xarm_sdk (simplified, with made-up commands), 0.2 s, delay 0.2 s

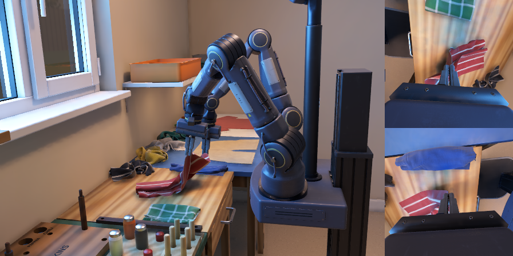R 389 -151 882, 11 0 -99, -99 0 -11, 3. L 417 11 933, 18 0 -98, 98 5 18, 3. Base. Camera 41 1355 1353, 25 -94 -23, -97 -25 -4
right.set_servo_cartesian([388.8, -151.1, 881.7, -173.7, -0.1, -90.0])
right.set_gripper_position(20)
left.set_servo_cartesian([416.8, 11.3, 932.6, 169.7, 0.5, 92.8])
left.set_gripper_position(21)
base.move(0.0, 0.0, 0.0)

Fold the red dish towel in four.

right.set_servo_cartesian([415.3, -150.5, 942.9, -168.8, 0.0, -90.1])
right.set_gripper_position(41)
left.set_servo_cartesian([427.8, 25.9, 964.0, 166.9, 0.2, 91.6])
left.set_gripper_position(40)
base.move(0.0, -0.1, 0.0)
